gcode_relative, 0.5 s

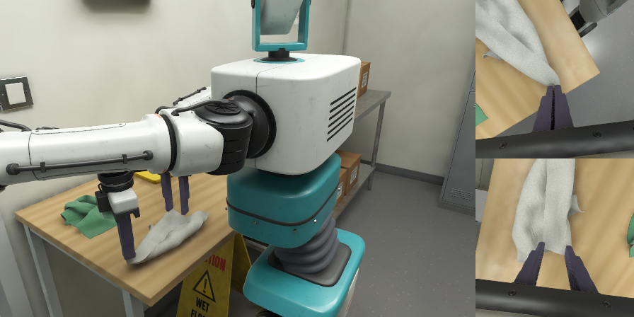R 359 20 42, 0 0 -100, 99 17 0, 39. L 311 236 53, 0 0 -100, -88 47 0, 2. Base. Camera -230 632 536, 49 -78 -38, -85 -53 -1

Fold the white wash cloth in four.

T1 G91 G1 X-2.3 Y0.2 Z-17.2 A0.0 B0.0 C4.4 S39.4
T2 G91 G1 X0.0 Y0.0 Z0.0 A0.0 B0.0 C0.0 S0.0
